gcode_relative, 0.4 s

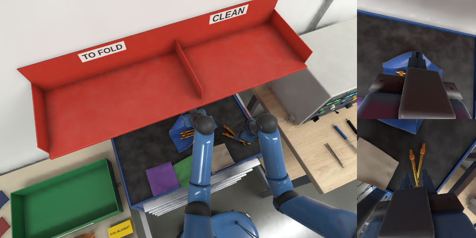R 531 -162 66, 26 13 -96, 71 -70 9, 30. L 689 34 110, 68 5 -73, 7 -100 0, 4. Base. Camera 249 197 991, 43 -11 -90, -29 -96 -2

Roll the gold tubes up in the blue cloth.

T2 G91 G1 X42.3 Y1.2 Z-11.1 A-0.4 B4.1 C0.1 S4.6
